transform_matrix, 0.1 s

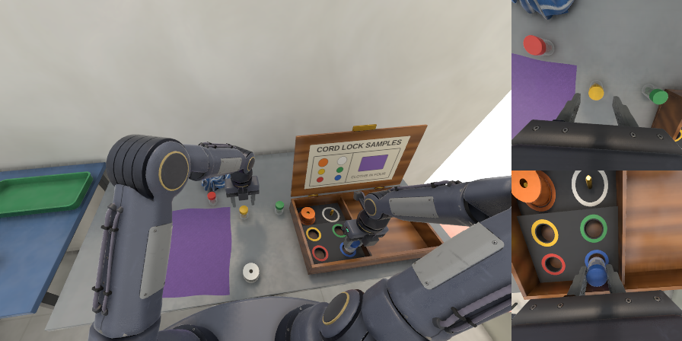R 296 -369 880, -1 0 -100, 0 -100 0, 33. L 495 -28 894, 0 0 -100, 0 -100 0, 58. Base. Head -8 47. Camera 52 -13 1545, 67 -9 -73, -14 -99 0
right matrix: 1.000 -0.001 -0.005 0.296 -0.001 -1.000 0.005 -0.369 -0.005 -0.005 -1.000 0.880; gripper: 0.033
left matrix: 1.000 -0.001 0.003 0.495 -0.001 -1.000 0.000 -0.028 0.003 0.000 -1.000 0.894; gripper: 0.058
base: 0.000 0.000 0.000
head: -0.138 0.821

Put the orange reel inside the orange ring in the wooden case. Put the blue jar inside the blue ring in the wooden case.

right matrix: 1.000 -0.002 -0.003 0.297 -0.002 -1.000 0.002 -0.369 -0.003 -0.002 -1.000 0.878; gripper: 0.027
left matrix: 1.000 0.000 0.005 0.494 0.000 -1.000 -0.001 -0.028 0.005 0.001 -1.000 0.892
head: -0.141 0.821
